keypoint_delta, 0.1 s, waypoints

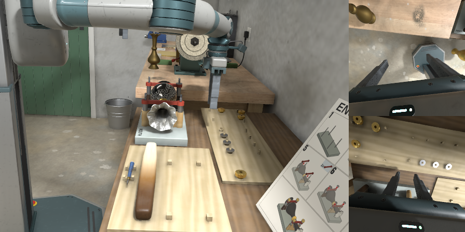R 151 324 1096, 0 100 0, 2 0 -100, 46. L -240 159 1628, 0 100 0, 27 0 -96, 128. Base. Camera 1237, 2 33 94, 100 -5 0

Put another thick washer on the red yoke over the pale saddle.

R526528459500500501500500501 L500500500 B500500500
